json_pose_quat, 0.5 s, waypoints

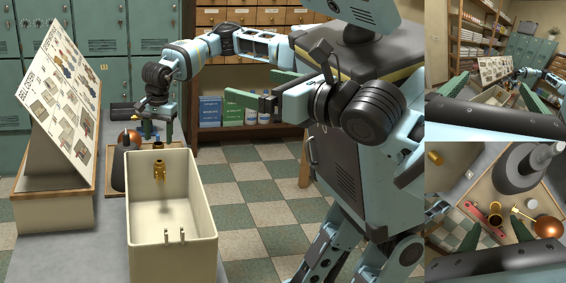R 453 -402 143, 0 0 -100, 81 -59 0, 64. L 398 228 534, 51 -86 -7, -86 -51 4, 110. Base. Camera 685 921 798, -27 -86 -44, -96 28 3
{"right": {"position": [0.453, -0.402, 0.143], "rotation": [0.000, -0.892, -0.452, -0.002], "gripper": 0.064}, "left": {"position": [0.398, 0.228, 0.534], "rotation": [0.349, 0.642, -0.352, 0.585], "gripper": 0.110}, "base": [0.000, 0.000, 0.000]}

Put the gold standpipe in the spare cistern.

{"right": {"position": [0.453, -0.402, 0.113], "rotation": [0.000, -0.890, -0.455, -0.001]}}
